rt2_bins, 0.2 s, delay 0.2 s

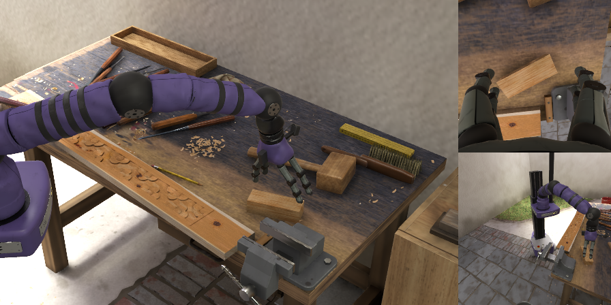R 756 73 96, 20 3 -98, 64 -76 11, 126, tips 18 -74 147, 18 74 147, -18 74 147, -18 -74 147. Camera 488 -1340 1204, 8 81 -58, 100 -9 1

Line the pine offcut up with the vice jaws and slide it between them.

0 126 133 125 124 140 154 0 128 128 128 128 128 128 128 128 128 128 128 128
